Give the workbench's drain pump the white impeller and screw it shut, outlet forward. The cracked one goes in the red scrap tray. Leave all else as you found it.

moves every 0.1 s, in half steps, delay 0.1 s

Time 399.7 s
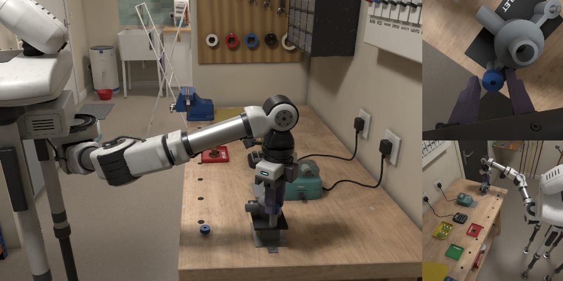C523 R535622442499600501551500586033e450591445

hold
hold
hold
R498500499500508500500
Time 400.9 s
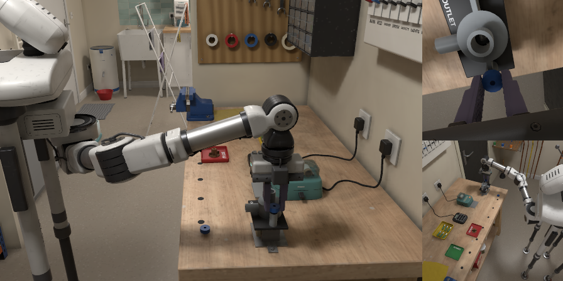C523 R535622442499600500600501493023e449589445

R500500500502624501500
R498500499502626501500
R498500499502624501500
R500500500502624501500
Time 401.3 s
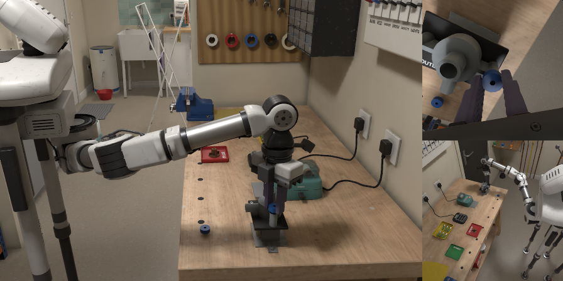C523 R535622442500600500557500418023e448588445

R500500500502624501500
R500500500502624501500
R500500500500624500500
R500500500500624500500
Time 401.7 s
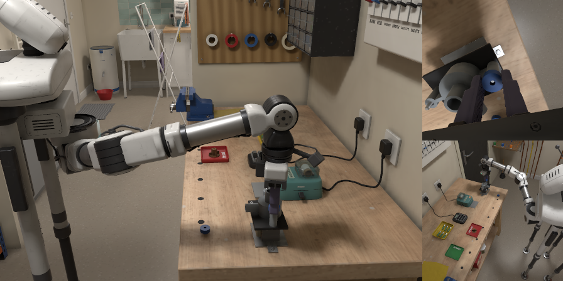C523 R535622442499600500471500404023e448585446

R500500500501624498500
R500500500501624498500
R500500500500624500500
R500500500500622500500
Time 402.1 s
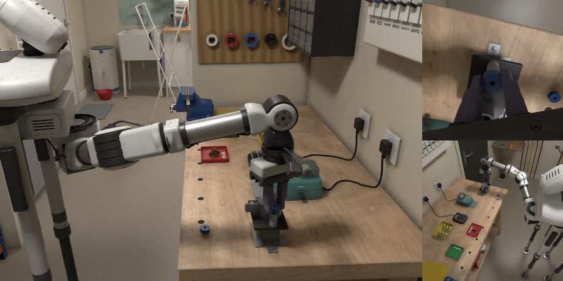C523 R535622442499600500407499464023e447583447

R500500500501622498500e497494501
R500500500501624498500
R500500500501624498500
R500500500500616500510
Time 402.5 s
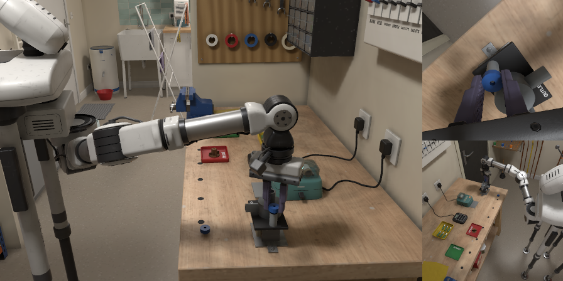C523 R535622442499600500413499550023e447581447

R500500500500574500509
R500500500500528500500
hold
hold
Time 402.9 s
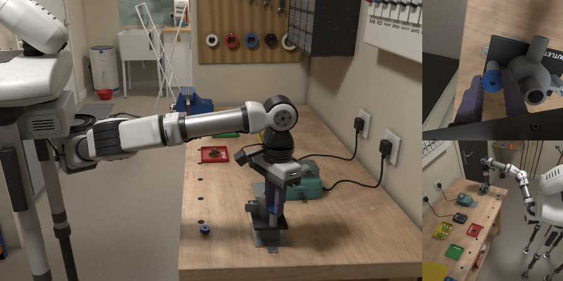C523 R535622442499600500452500588029e447579448

hold
hold
hold
R500500500500450500500
R500500500500402500500
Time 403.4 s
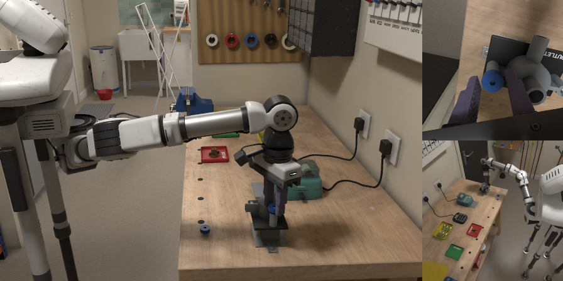C523 R535622442499600500449500586032e447579448

R500500500500380500500
R498500499500376500500
R500500500500376500500
R500500500500376500500
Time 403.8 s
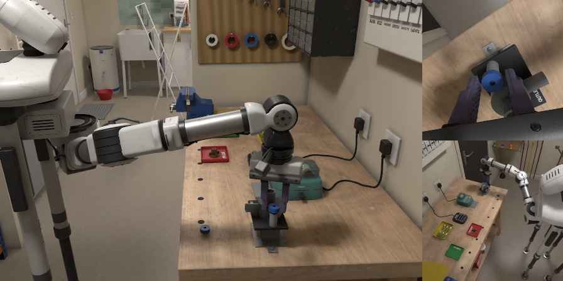C523 R535622442499600500401499517032e447581447

R500502500500376500500
R501500498500376500500
R501500498498376499500
R500500500500376500500
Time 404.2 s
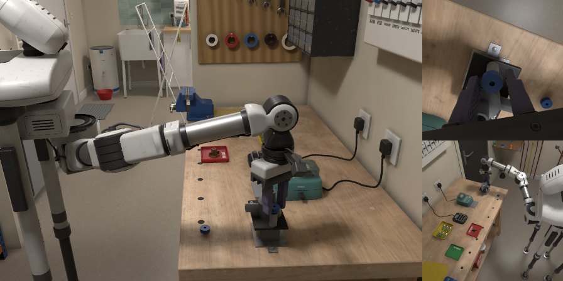C523 R535622442499600501425500433032e448584446

R500500500500378500500
R500500500500378500500
R500500500498376499500
R500500500500376500500
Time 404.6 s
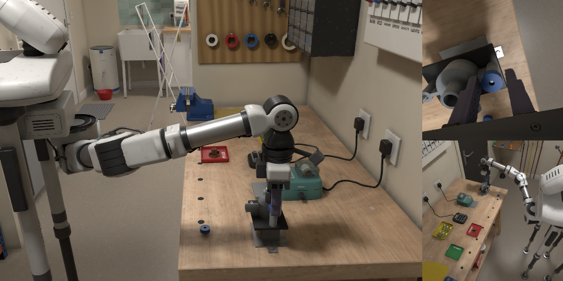C523 R535622442499600500505500400032e448587446

R500500500500376500500
R500502500500376500500
R500500500500376500500
R500500500500378500500
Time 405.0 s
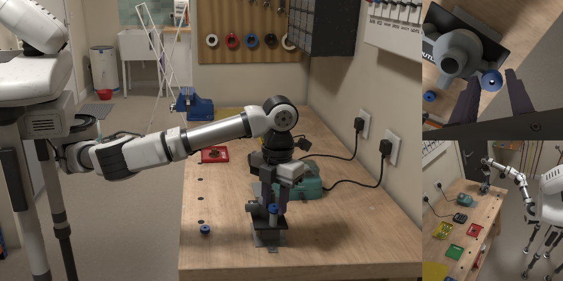C523 R535622442499600500582501442032e449589445

R500500500500378500500
R500500500500376500500
R500500500500376500500
R500500500500376500500
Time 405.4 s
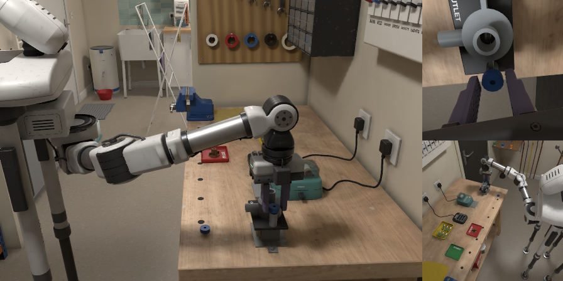C523 R535622442499600500596501527032e449590445

R500500500500376500500
R500500500500384500486
R500502500500426500500
hold
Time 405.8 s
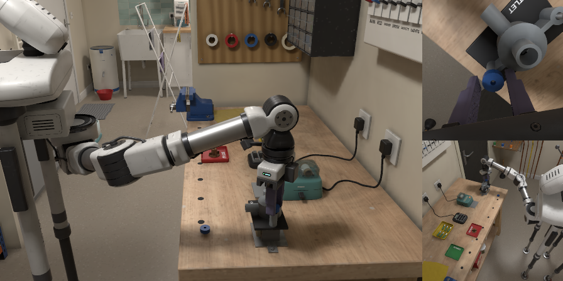C523 R535622442499600501544500590032e450592445

R500500500500496500500
hold
hold
R499498497500508500500
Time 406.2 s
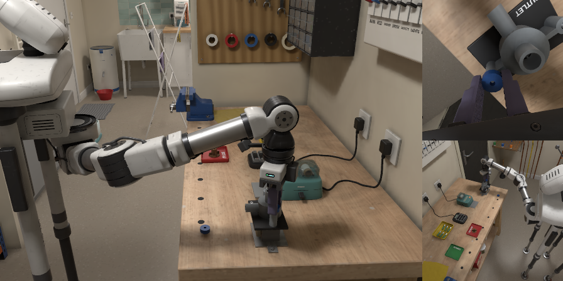C523 R535622442499600501539500592024e450592445

R499498497500550500491
R498498499500596500500
R498498499500620500500
R498498499500624500500
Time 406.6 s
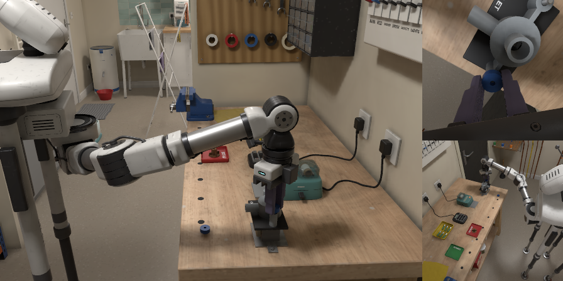C523 R535622442499600501575500566024e450591445

R498498499500626500500
R499498497500626500500
R499498497500626500500
R500498500500624500500
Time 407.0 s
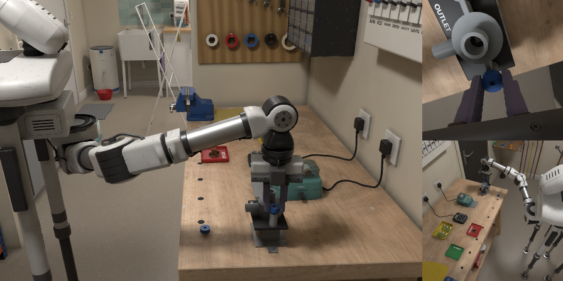C523 R535622442500600500598500482024e449590445

R500498500502624501500
R500498500502624501500
R501498498502624501500
R501498498500624500500
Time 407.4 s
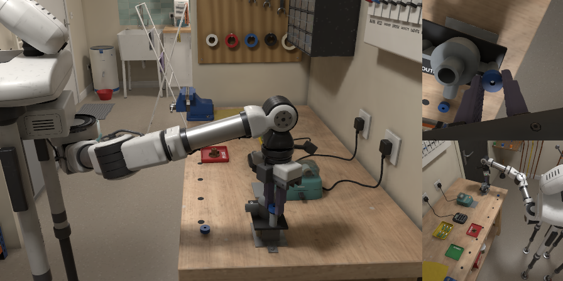C523 R535622442499600500547501412024e448588445

R501498498500624500500
R501498498500624500500
R501498498500624500500
R501498498500624500500
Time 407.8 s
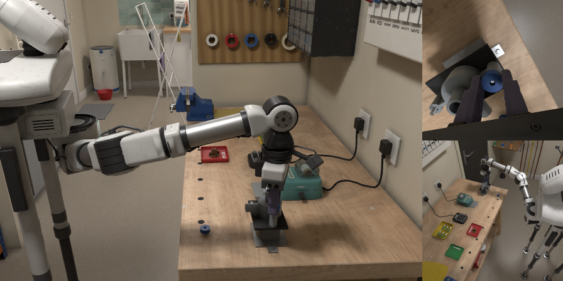C523 R535623442499600500461500408024e448586446

R501498498500624500500
R501498498500624500500
R501498498500624500500
R499498497500624500500
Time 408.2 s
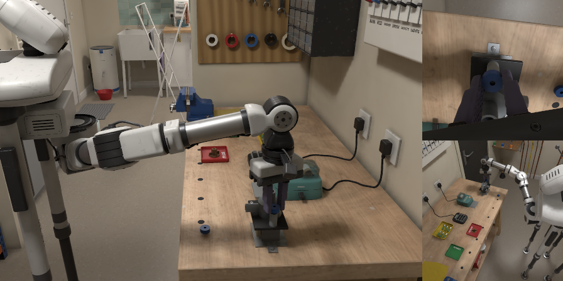C523 R535623442499600501404499474024e447583446

R499498497500624500500e499492502
R499498497500624500500
R499498497500624500500
R499498497500616500510
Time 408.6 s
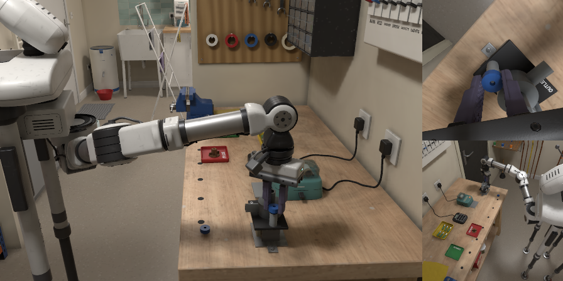C523 R535623442500600500419499559024e447581447

R499498497500574500509
R499498497500530500500
hold
hold
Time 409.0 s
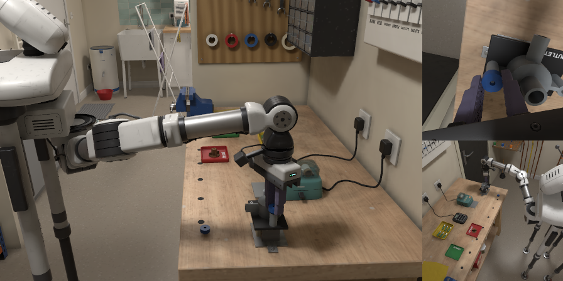C523 R535623442500600500453500588028e446579448

hold
R501500503
hold
hold
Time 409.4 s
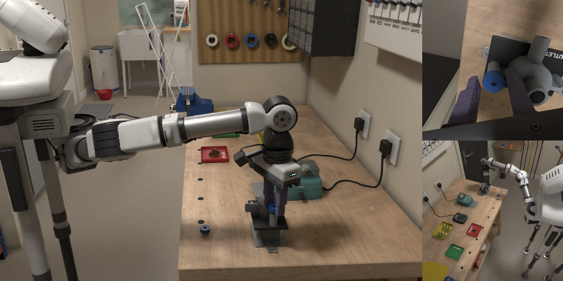C523 R535622441500600500453500588033e446579448

hold
R500500500500450500500
R500500500500400500500
R500502500500378500500
R500502500500376500500
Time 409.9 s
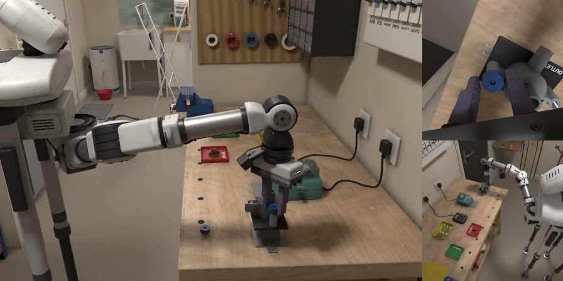C523 R535622442500600500426500567033e447580447

R500500500500376500500
R500500500500376500500
R500500500498376499500
R500500500498376499500
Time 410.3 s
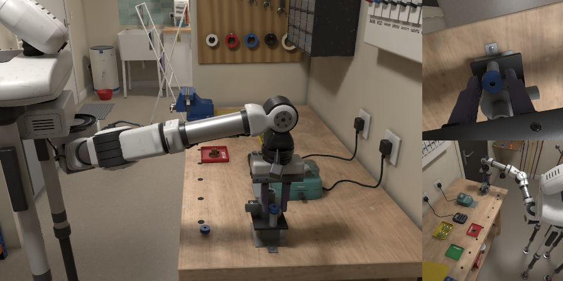C523 R535622442499600501401499483033e447583446

R500500500498378499500
R500500500500378500500
R500500500500376500500
R500500500500376500500
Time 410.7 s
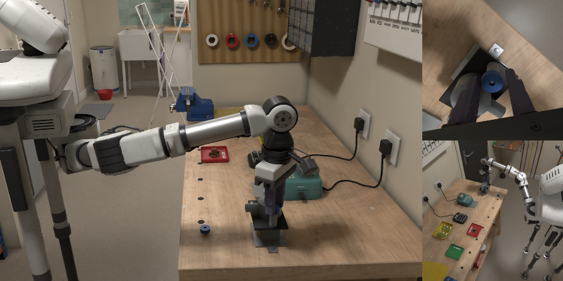C523 R535622442499600501451500413033e448586445

R500502500498376499500
R500500500498376499500
R500500500500376500500
R500500500500378500500
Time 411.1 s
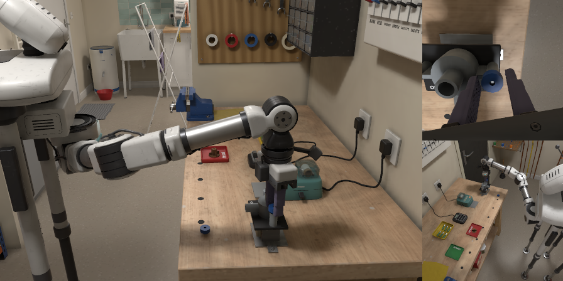C523 R535623442500600500538500408033e448588445

R502500501500378500500
R500500500500376500500
R500500500500376500500
R500500500498376499500
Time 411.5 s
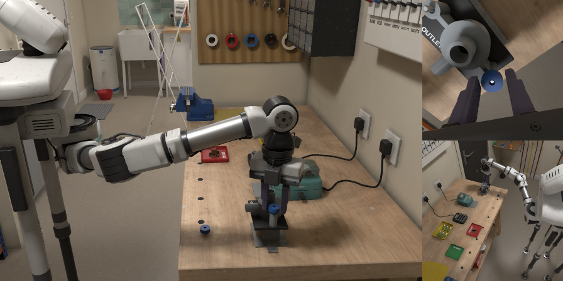C523 R535622442499600501596501472033e449590445

R500500500498376499500
R500500500500376500500
R500500500500376500500
R500502500500386500485
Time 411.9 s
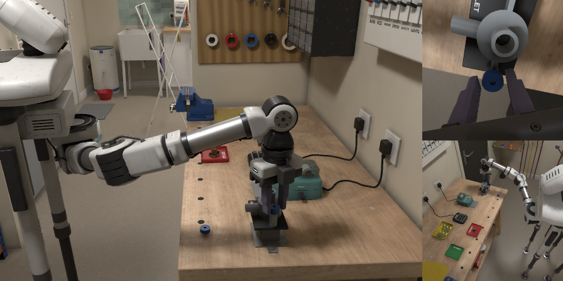C523 R535622442500600500582500558033e449591444

R498500499500428500500
R500500500500472500500
hold
hold
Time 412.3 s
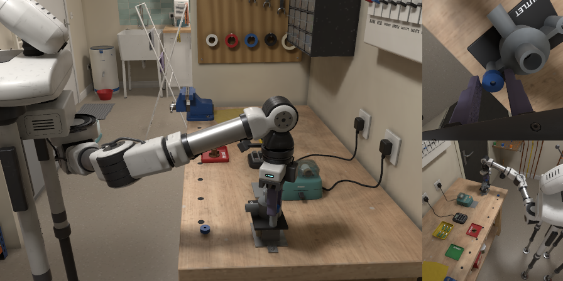C523 R535623442500600501539499592025e450592444

hold
R500500500500508500500
R500500500500550500490
R500500500500594500500
